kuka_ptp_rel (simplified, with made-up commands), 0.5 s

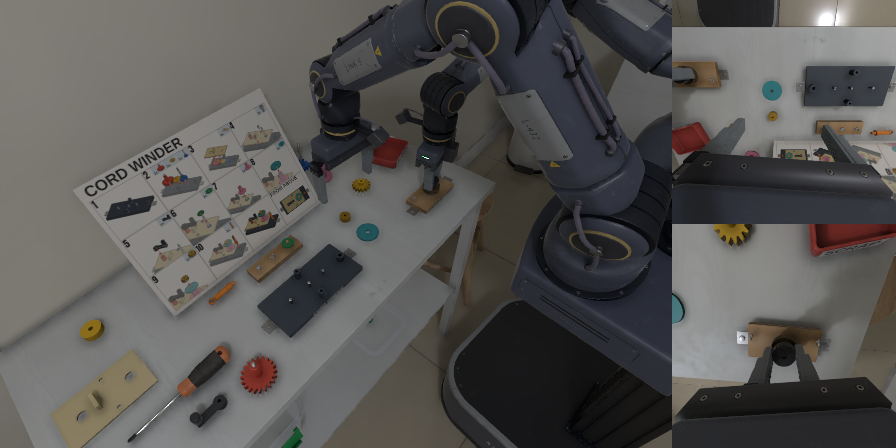R joints -10 72 40 89 -67 64 -115, 426 91 51, 0 0 -100, 27 -96 0, 31. L joints 15 27 6 96 -28 56 6, 472 317 164, 0 0 -100, 0 100 0, 110. Torso joints 524. Base. Camera 5 697 696, 55 -40 -74, -66 -75 -8

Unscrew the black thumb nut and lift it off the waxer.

R: PTP_REL {A1 2.59, A2 2.34, A3 4.54, A4 -0.05, A5 -3.97, A6 3.47, A7 -43.89}
R: GRIP(45.6)
